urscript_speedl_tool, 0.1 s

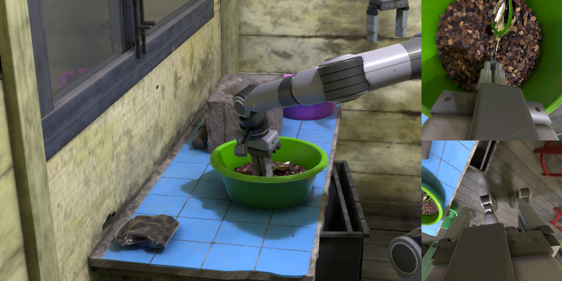R 462 415 1867, 0 100 0, 85 0 53, 94. L 113 684 1573, 18 96 22, 79 -1 -62, 8. Camera 747, -1 35 94, 100 3 0

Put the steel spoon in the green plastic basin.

speedl(in_tool([0.000, 0.000, 0.000, 0.00, 0.00, 0.00]), a=5) # right
rq_move(0) # right
speedl(in_tool([-0.012, 0.007, 0.039, 0.00, 0.00, 0.00]), a=5) # left
rq_move(255) # left
